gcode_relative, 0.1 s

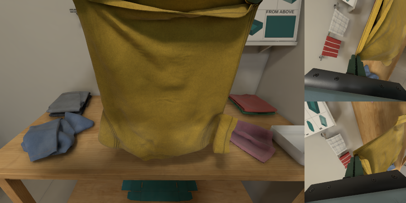R 520 -169 480, 84 22 -50, -53 12 -84, 2. L 522 127 486, 84 -23 -50, -53 -13 -84, 3. Base. Head 0 28. Camera 237 0 433, 88 0 -47, 0 -100 0

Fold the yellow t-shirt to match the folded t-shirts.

T1 G91 G1 X0.0 Y0.0 Z0.0 A0.0 B0.0 C0.0 S0.7
T2 G91 G1 X0.0 Y0.0 Z0.0 A0.0 B0.0 C0.0 S0.9
